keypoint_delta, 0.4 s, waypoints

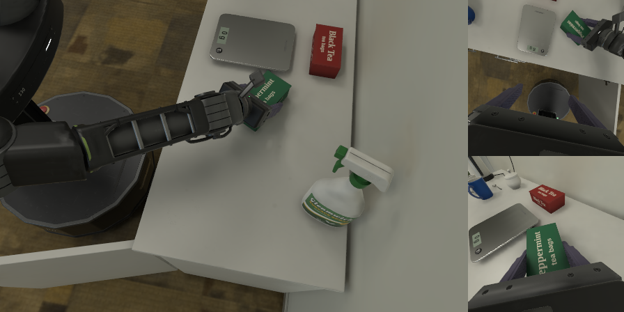R 96 677 456, 47 66 58, 78 0 -63, 74. L -151 405 590, 0 100 0, -18 0 -98, 110. Camera 1438, 3 91 40, 100 -3 0

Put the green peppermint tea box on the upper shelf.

R500473500507500495494500505 L500500500500500500500500500
